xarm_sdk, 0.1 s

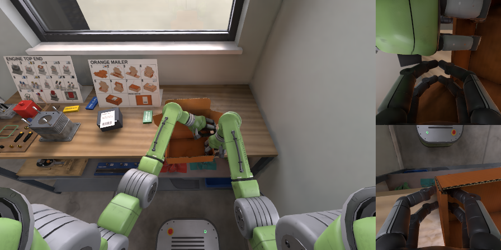R 461 -129 883, 1 14 -99, 2 99 14, 3, tips 18 -8 142, 18 11 143, -18 14 144, -18 -5 143. L 541 -129 958, 6 -76 -64, 1 64 -76, 0, tips 18 6 145, 18 -8 145, -18 -7 146, -18 6 146. Base. Head 0 52. Camera 109 -1 1565, 62 0 -79, 0 -100 0
right.set_servo_cartesian([460.6, -128.5, 883.1, 171.9, 0.3, 178.8])
right.set_gripper_position(23)
right.move_thumb(18.3, -8.1, 142.2)
right.move_index(18.4, 11.4, 143.3)
right.move_middle(-18.4, 14.2, 144.1)
right.move_ring(-18.4, -4.9, 142.8)
left.set_servo_cartesian([541.5, -129.5, 957.8, -130.0, 2.7, -177.5])
left.set_gripper_position(0)
left.move_thumb(18.4, 6.2, 145.4)
left.move_index(18.4, -7.8, 145.3)
left.move_middle(-18.4, -7.0, 146.0)
left.move_ring(-18.4, 5.8, 146.0)
base.move(0.0, 0.0, 0.0)
head.move(-0.1, 51.9)

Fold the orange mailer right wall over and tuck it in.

right.set_servo_cartesian([460.8, -128.3, 882.8, 171.8, 0.3, 178.7])
right.set_gripper_position(0)
right.move_thumb(18.3, 8.4, 132.7)
right.move_index(18.4, -17.2, 126.3)
right.move_middle(-18.4, -18.9, 124.1)
right.move_ring(-18.4, 25.1, 121.7)
left.set_servo_cartesian([541.2, -129.1, 957.4, -129.9, 2.9, -177.4])
left.set_gripper_position(2)
left.move_thumb(18.4, -7.6, 136.8)
left.move_index(18.4, 12.1, 133.5)
left.move_middle(-18.4, 13.4, 132.0)
left.move_ring(-18.4, -14.5, 132.0)
base.move(0.0, -0.2, 0.0)
